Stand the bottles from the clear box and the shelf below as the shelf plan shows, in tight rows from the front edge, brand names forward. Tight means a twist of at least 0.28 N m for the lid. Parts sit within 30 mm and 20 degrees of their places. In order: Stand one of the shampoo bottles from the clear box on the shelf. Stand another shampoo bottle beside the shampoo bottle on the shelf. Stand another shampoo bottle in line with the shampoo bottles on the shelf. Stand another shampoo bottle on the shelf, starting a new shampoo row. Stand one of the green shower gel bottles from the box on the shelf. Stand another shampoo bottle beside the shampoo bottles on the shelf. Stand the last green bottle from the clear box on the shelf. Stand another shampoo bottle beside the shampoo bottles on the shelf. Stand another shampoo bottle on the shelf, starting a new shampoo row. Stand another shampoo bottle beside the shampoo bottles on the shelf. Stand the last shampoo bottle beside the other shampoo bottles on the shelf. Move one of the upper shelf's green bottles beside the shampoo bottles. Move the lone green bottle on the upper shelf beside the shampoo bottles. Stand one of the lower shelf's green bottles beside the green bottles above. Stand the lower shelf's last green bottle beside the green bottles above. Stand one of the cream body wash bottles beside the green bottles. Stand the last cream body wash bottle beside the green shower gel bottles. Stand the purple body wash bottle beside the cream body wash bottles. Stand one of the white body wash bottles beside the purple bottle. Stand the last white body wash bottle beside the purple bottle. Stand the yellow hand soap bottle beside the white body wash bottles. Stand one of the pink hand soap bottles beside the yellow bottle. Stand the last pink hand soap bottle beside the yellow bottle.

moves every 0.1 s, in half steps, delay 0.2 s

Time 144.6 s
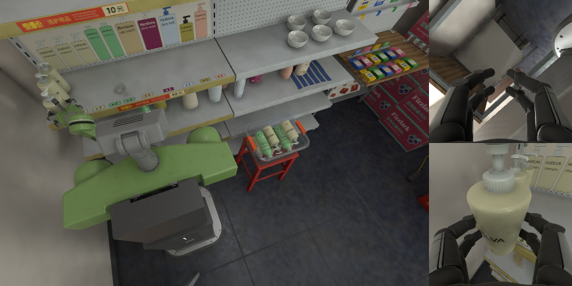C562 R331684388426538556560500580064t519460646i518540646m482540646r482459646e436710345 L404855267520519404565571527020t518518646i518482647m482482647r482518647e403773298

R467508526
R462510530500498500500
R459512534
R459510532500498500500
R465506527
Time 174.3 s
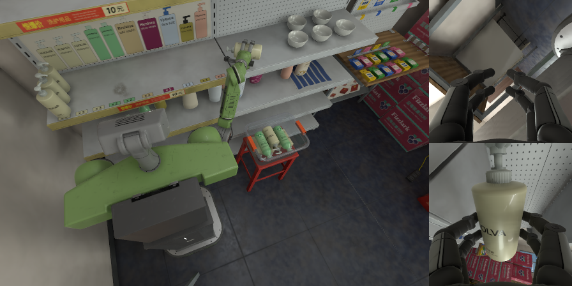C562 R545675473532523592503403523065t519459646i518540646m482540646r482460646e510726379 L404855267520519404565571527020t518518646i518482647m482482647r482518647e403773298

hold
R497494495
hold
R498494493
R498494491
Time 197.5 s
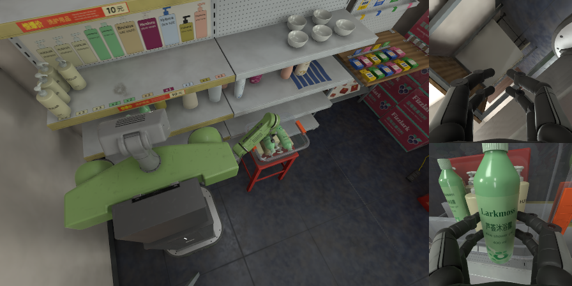C562 R585782414512597519405517472054t519463646i518532646m482531646r482463646e521750359 L404855267520519404565571527020t518518646i518482647m482482647r482518647e403773298

R505436485500546515500
R505444489504556516500
R502444501507560517500
R500440513512562516500
R497436524518560518500
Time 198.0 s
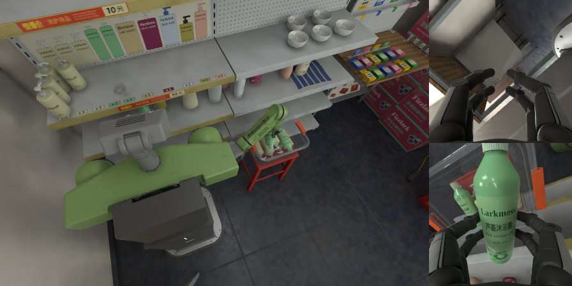C562 R586765412506598518401504513054t519463646i518532646m482531646r482463646e524736360 L404855267520519404565571527020t518518646i518482647m482482647r482518647e403773298

R494434534521556519500
R487432542523554521500
R479430548526554524500
R472428550527550529500
R469426549526546533500
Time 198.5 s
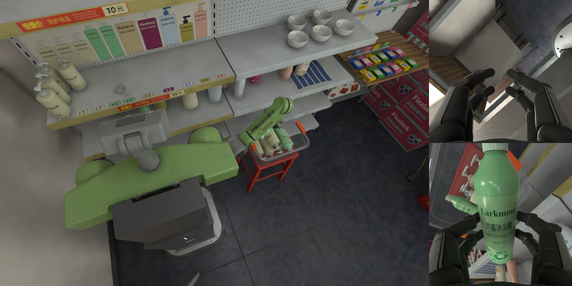C562 R584749422501594534422480559054t519462646i518532646m482531646r482463646e526724361 L404855267520519404565571527020t518518646i518482647m482482647r482518647e403773298

R465426548524544538500
R461426547523542542500
R458424544522540546500
R456422541521536550500
R457422539517534553500
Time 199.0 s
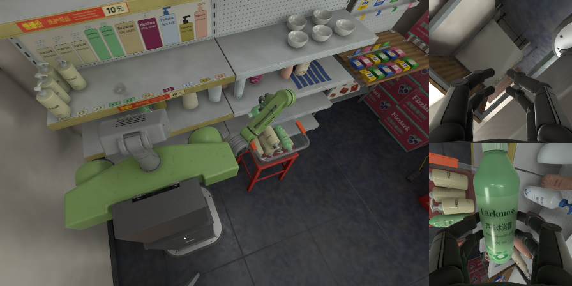C562 R574730436488583555463445575054t519462646i518532646m482531646r482463646e528718363 L404855267520519404565571527020t518518646i518482647m482482647r482518647e403773298

R458422537515532555500
R461420534513530554500
R465420533513528556500
R469418533512526558500
R476418532509524559500
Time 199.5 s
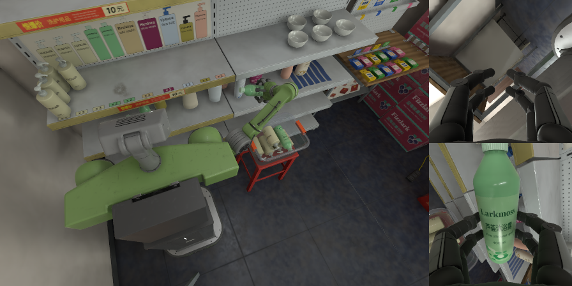C562 R563710447470564571516430570054t519462646i518532646m482531646r482463646e530713365 L404855267520519404565571527020t518518646i518482647m482482647r482518647e403773298

R481416534509524559500
R489418536509522559500
R496420541509522559500
R505424547508524559500
R514430556508524559500
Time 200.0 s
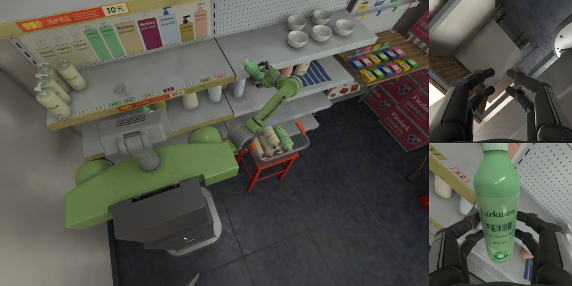C562 R559689457458538582564448557054t519462646i518532646m482531646r482463646e533706367 L404855267520519404565571527020t518518646i518482647m482482647r482518647e403773298

R522440567506524558500
R525460585504524556500
R523482597502524551500
R513508596499520539500
R503522580496514526500
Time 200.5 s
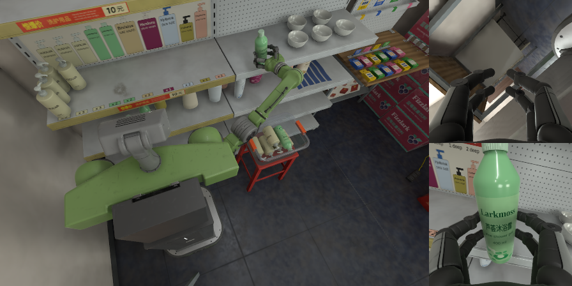C562 R565676478462515591591488539054t519463646i518532646m482531646r482463646e536702375 L404855267520519404565571527020t518518646i518482647m482482647r482518647e403773298

R497518545496508513500
hold
R497496495
R498496493501502498500
R499496498
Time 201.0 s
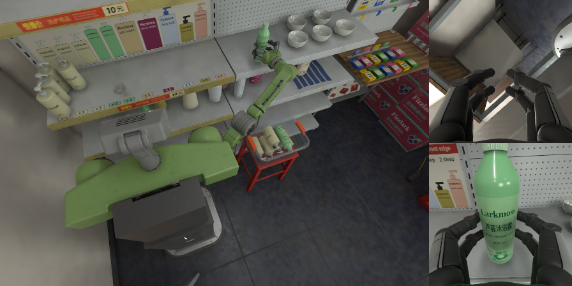C562 R565679489467513593594501534054t519463646i518532646m482531646r482463646e536702381 L404855267520519404565571527020t518518646i518482647m482482647r482518647e403773298

hold
R498498499
R493504508e502510509
R488510519
R484518533
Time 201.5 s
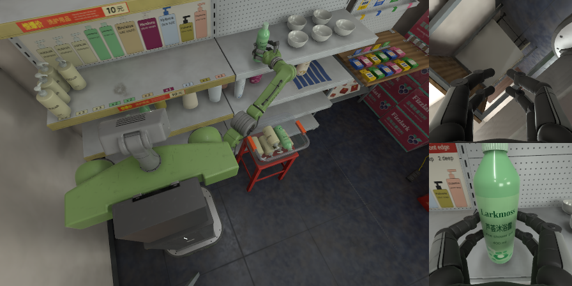C562 R565680490467513594594501533054t519463646i518532646m482531646r482463646e536703381 L404855267520519404565571527020t518518646i518482647m482482647r482518647e403773298

R480520540501498498500
R482518539
R485512531
R487506521
R492504514
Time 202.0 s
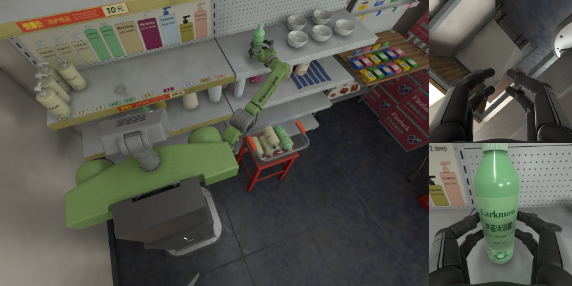C562 R561686501466514593594500534054t519463646i518532646m482531646r482463646e535704387 L404855267520519404565571527020t518518646i518482647m482482647r482518647e403773298

R494502507
R498506499
R499504496
R499502496498500499500
hold
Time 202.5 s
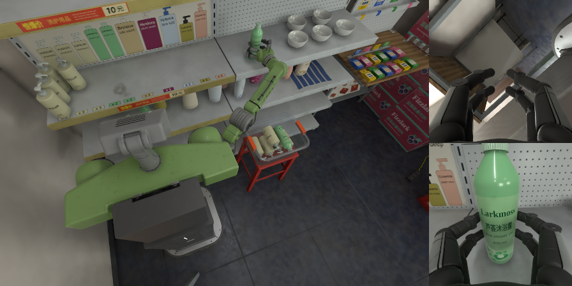C562 R560687503467513593594500534054t519463646i518532646m482531646r482463646e535704388 L404855267520519404565571527020t518518646i518482647m482482647r482518647e403773298

hold
R499496498
hold
hold
hold
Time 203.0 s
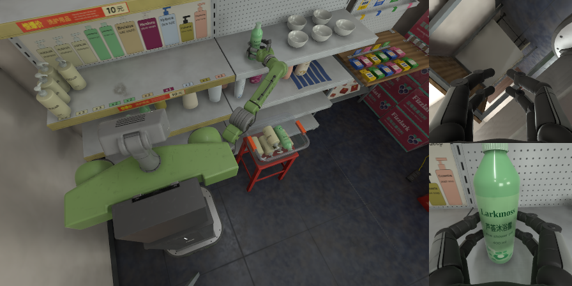C562 R560687503466514593594500534054t519463646i518532646m482531646r482463646e535704388 L404855267520519404565571527020t518518646i518482647m482482647r482518647e403773298

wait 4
Rt500521496i500472491m500465487r500533491
Rt500510498i500486497m500482495r500516497
Rt500499500i500500501m500500501r500500501
Ri500501500m500501500r500499500
Rt500499500i500501500m500501500r500499500
Rt500499500i500501500m500501500r500499500
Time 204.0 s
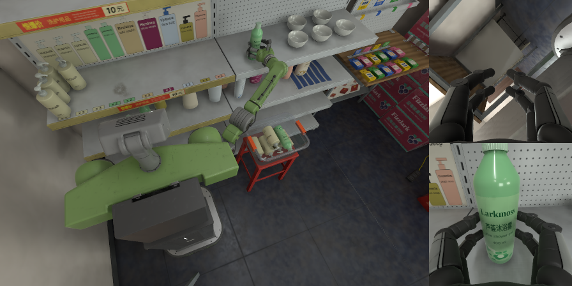C562 R560687503467514593594500534057t519461646i518534646m482533647r482461647e535704388 L404855267520519404565571527020t518518646i518482647m482482647r482518647e403773298

Rt500498500i500502500m500502500r500498500
Rt500495500i500509500m500510499r500495500
Ri500508500
Rt500498500m500506499r500498500
Rt500501500i500502500m500502500
